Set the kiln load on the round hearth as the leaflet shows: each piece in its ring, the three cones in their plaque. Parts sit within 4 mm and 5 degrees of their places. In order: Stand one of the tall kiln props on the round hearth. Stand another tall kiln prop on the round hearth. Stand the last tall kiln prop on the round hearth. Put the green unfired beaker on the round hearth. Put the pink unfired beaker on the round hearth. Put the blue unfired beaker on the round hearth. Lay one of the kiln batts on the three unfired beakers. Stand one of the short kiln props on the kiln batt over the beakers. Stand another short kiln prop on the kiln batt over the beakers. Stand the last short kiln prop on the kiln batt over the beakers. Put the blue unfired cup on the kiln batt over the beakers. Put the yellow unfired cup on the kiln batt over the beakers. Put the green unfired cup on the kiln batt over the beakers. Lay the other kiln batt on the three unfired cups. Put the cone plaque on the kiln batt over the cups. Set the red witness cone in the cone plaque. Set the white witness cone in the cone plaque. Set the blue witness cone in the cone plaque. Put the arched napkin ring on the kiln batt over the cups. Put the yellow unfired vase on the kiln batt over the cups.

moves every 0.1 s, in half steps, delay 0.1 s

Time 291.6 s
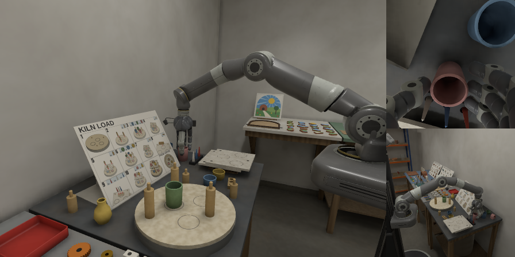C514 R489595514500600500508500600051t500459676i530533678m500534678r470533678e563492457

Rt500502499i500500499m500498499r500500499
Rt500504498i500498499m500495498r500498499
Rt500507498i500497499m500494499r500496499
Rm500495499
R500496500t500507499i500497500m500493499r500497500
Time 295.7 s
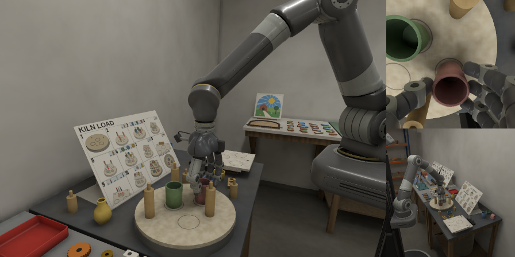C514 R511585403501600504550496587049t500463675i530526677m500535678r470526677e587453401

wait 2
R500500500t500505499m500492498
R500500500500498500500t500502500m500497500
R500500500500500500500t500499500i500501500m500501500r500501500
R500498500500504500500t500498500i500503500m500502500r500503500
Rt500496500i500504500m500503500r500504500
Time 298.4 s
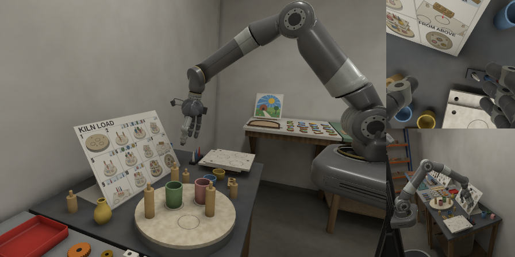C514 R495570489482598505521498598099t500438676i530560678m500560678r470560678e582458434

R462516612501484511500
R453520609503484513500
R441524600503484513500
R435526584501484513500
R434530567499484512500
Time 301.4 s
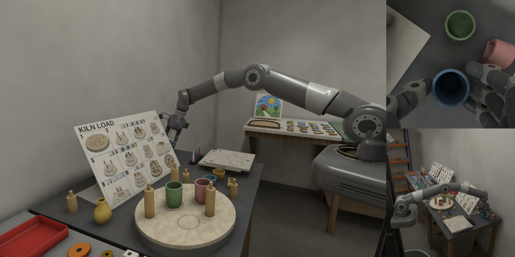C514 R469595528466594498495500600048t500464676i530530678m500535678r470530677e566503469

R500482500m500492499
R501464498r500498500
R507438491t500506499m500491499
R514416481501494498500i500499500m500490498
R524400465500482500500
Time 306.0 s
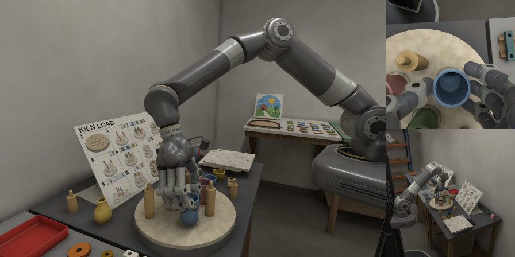C514 R500583378528594480450496413048t500465675i530527677m500535678r470527677e563475426

R500506500
hold
hold
hold
R500500500t500503500m500495499
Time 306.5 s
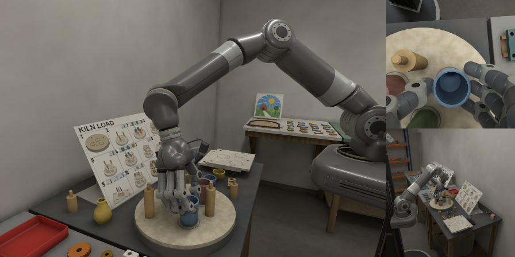C514 R500585378528594480450497413048t500465675i530527677m500535678r470527677e562475426

R500500500502498501500t500499500m500499500
R500500500502500501500t500499500i500502500m500502500r500502500
R500498500500502500500t500497500i500503500m500503500r500503500
Rt500496500i500505500m500504500r500505500
R500496500t500492500i500511501m500507500r500511501
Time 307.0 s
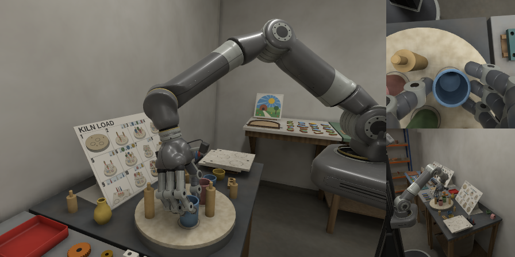C514 R500585378528594481450497414052t500462676i530529677m500538679r470529677e562475425

R500482500t500490500i500515501m500508500r500515501
R502464501i500513501r500513501
R502442501
R500426500
R499426502r500502500
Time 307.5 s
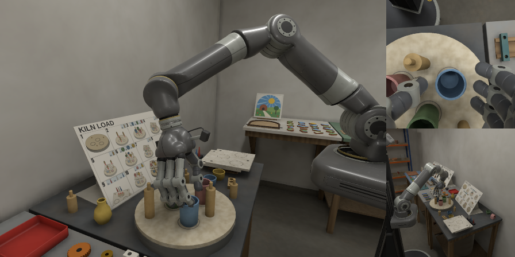C514 R500575378528594481450497414070t500453676i530545678m500546679r470545678e565472425

R499438502i500501500
R500456500
R501470498
R500486500
hold
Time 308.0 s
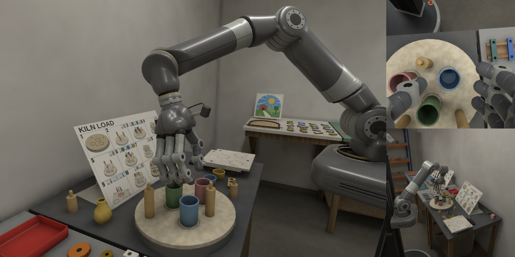C514 R500562378528594481450497414071t500452676i530546678m500546679r470546678e569467424

hold
hold
hold
B493500501
B482500504
B469500506
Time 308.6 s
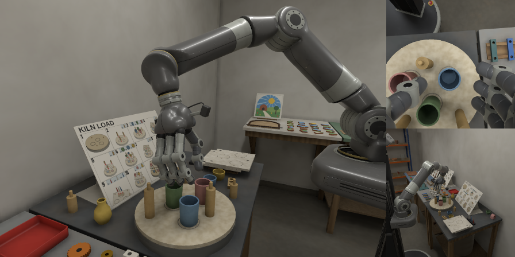C514 R500562378528594480450497414071t500452676i530546678m500546679r470546678e570467423

R505496495 B458500509
B449499510
B443499512
B439499511
B438499511
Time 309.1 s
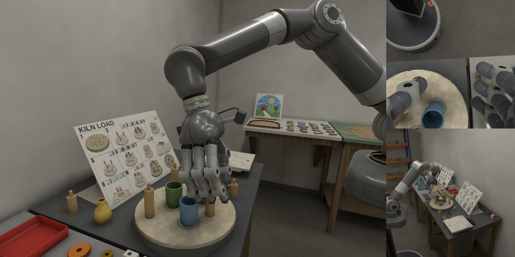C514 R520562356529594481453497412071t500452676i530546678m500546679r470546678e587467404

B441499510
B446500509
B454500508
B463500508
B475500506
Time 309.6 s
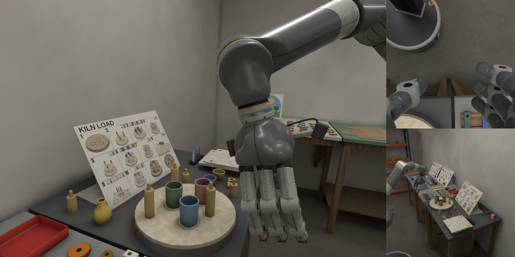C514 R545561331529594483456497410071t500452676i530546678m500546679r470546678e611467382

B488500503
hold
hold
hold
hold
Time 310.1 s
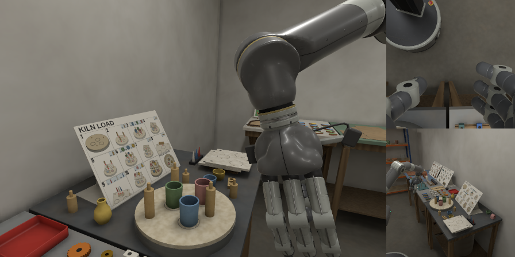C514 R551562326530594483457497410071t500452676i530546678m500546679r470546678e616467377

hold
hold
hold
R506502514504506509500t500498500i500502500m500501499r500501500
R513506535509512521500t500490500i500510500m500510499r500510500
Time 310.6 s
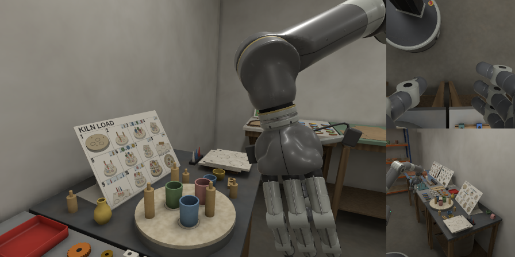C514 R551562326530594483457497410071t500452676i530546678m500546679r470546678e616467377

R524510569513520529500t500482500i500518500m500518499r500518500
R531518598515528529500t500474500i500523500m500523500r500523500
R533522613515532529500t500481500i500520500m500519500r500520500
R534524615515532527500t500486500m500513500
R534524615514532525500t500492500
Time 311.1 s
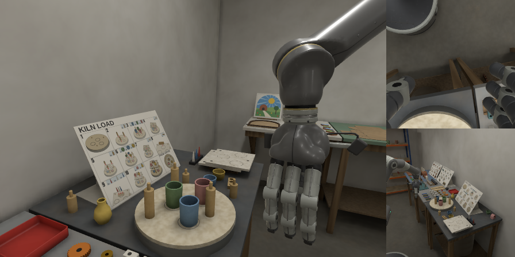C514 R556566346503600491440495420115t500430676i530569678m500568678r470569678e637451381

R532524615512534522500
R532526617509534521500
R532526617507534521500t500499500
R532524617506536522500
R532524617504538522500
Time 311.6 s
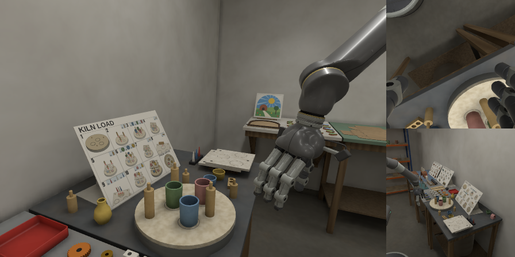C514 R565574379481598503419486443129t500423676i530574678m500574678r470574678e655443381

R532526617500540521500
R529526618498540520500
R529526620498542522500
R528526616497544526500
R526522601495540526500
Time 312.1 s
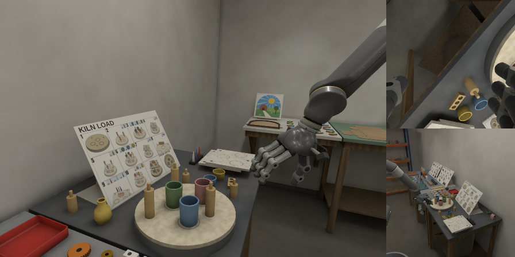C514 R573581412464592513408468478129t500423676i530574678m500574678r470574678e660442385

R521520587494534523500
R519518580492532521500
R516516569490530520500
R512512560490526522500e509512550
R512512555490524522500e506514545
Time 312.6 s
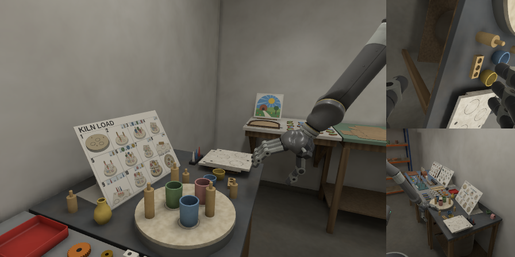C514 R578586436451585521415448512129t500423676i530574678m500574678r470574678e661445398

R513514558487526523500e507518550
R515516571479534531500e512524568
R516518577472538540500e520534585
R515518573467538545500e533544597
R513518564464536546500
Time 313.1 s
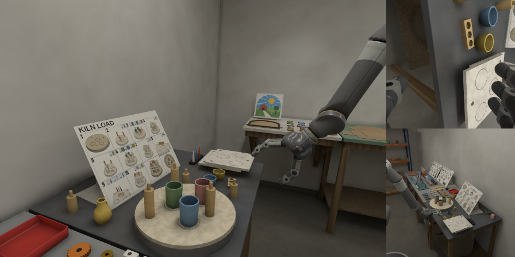C514 R581590454436573524441433545129t500423676i530574678m500575678r470574678e664451415

R513516556464532546500
R511514551464530548500
R507512543461528549500
R504512538461528549500
R503512534461526551500
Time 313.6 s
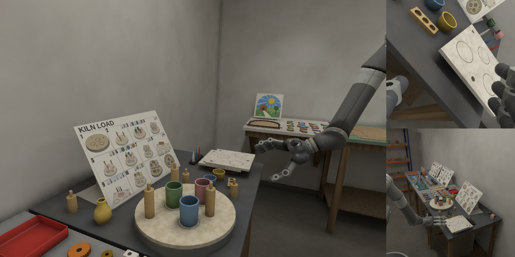C514 R584593469416549525489441580129t500423676i530574678m500574678r470574678e681469442

R502512530461522551500
R501510525463520552500
R498510520465520550500e574632548
R496508513471516544500e553620534
R496506507478512535500
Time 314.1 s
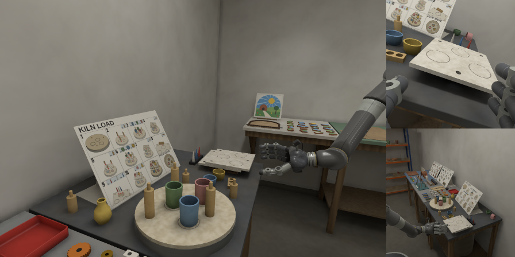C514 R584595477407517533529479593129t500423676i530574678m500574678r470574678e703502460

R495504505482508528500
R495504503486506521500
R498502501494504513500
R500502500499500504500
hold
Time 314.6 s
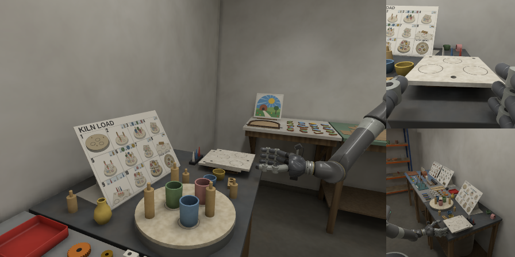C514 R583596479408500538538502592129t500423676i530574678m500574678r470574678e711521464

hold
hold
Rr500499500
Rr500486502
hold
Rr500486502
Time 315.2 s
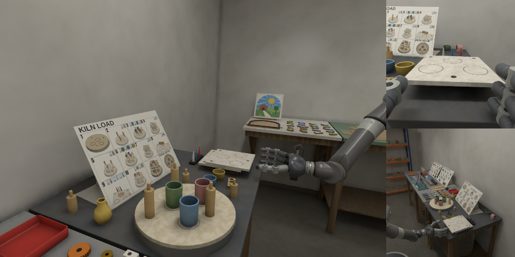C514 R583596479407500538538502593129t500423676i530574678m500574678r470571679e711521464

Rr500486501
Rr500486500
Rr500486500
Rr500489499
Rr500492499
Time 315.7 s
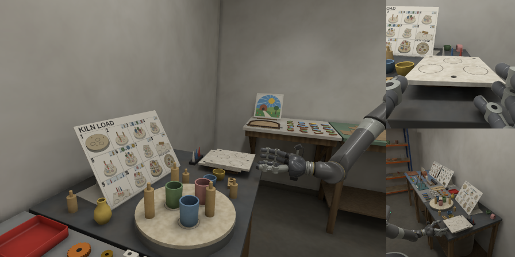C514 R583596478407500538538502593129t500423676i530574678m500574678r470549680e711521464

Rr500495499
Rr500496498
hold
hold
R484498504
R471498508
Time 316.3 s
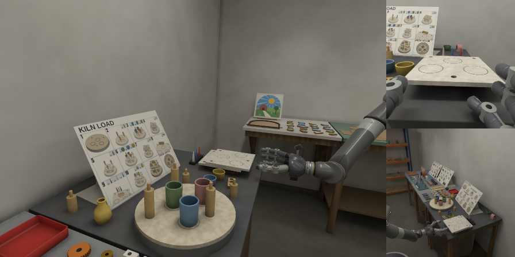C514 R583596478407500538538502593129t500423676i530574678m500574678r470539678e711521464

R468502512500502500500
R471500513
R472498511
R474500511500500500500
R477498508
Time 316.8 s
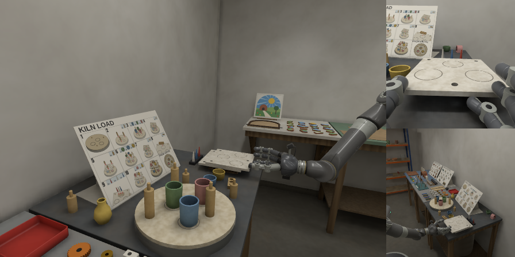C514 R575596482408500539539502592129t500423676i530574678m500574678r470538678e705523465

R483498508r500500501
R491498504
R493498502
R496492501r500500501
R496484499
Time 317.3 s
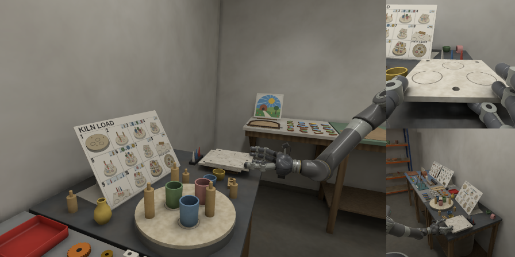C514 R571596483408500538538502592129t500423676i530574678m500574678r470539679e702524466

R498478499503500505500r500498500
R500478500505500512500r500497499
R502482499508500517500r500497498
R505484497511500520500r500499498
R504490499512500524500r500499498
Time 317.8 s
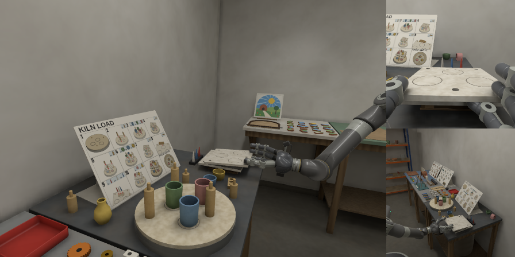C514 R571591483408492538538502592128t500423676i530574678m500574678r470538678e704527466

R504492499511500526500r500500499
R503492497507500519500
Rr500500502
Rr500498502
hold
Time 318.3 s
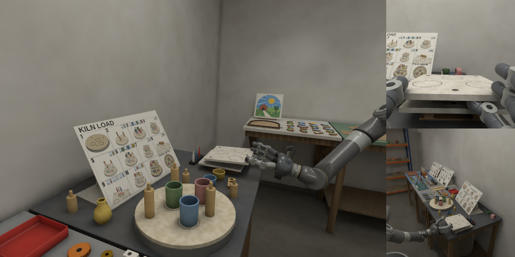C514 R572590483410477538538502592128t500423676i530574678m500574678r470538677e706539466

R500494500
R499480496
R494464490e498484501
R485448471505500505500
R474436451
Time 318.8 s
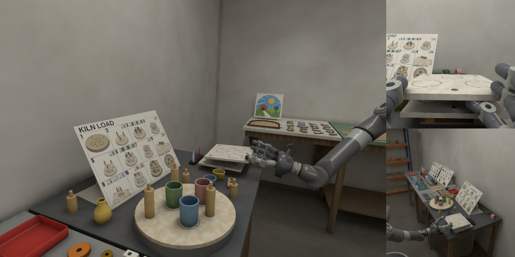C514 R571586482410477538538503592128t500422676i530574678m500573679r470537678e706535466

R468438437
R464448430504500509500
R461458425
R461462423e462522508
R461466423e454520508
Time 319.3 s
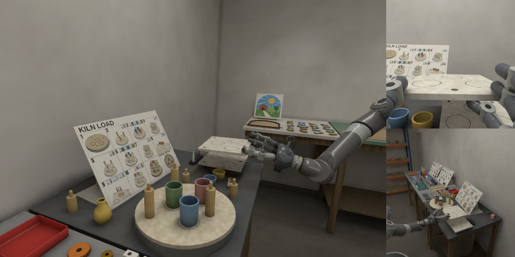C514 R562572465411475538539502592128t500422676i530574678m500573679r470537678e701534467

R460468420504498507500
R458472420
R460474420504498509500
R461478418e432546498
R459478418
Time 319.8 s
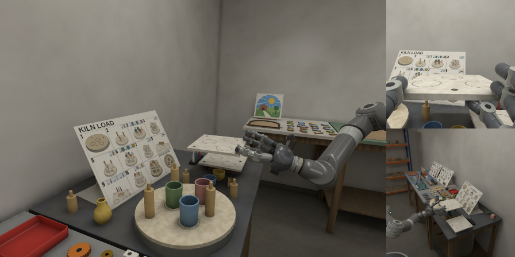C514 R551565443411474537538502593128t500422676i530574678m500573679r470537678e687541468

R459480418
R461480418504500507500m500504499r500502500
R461486418504500507500r500503500
R459486418e418548475
R459488416r500503501e414544467
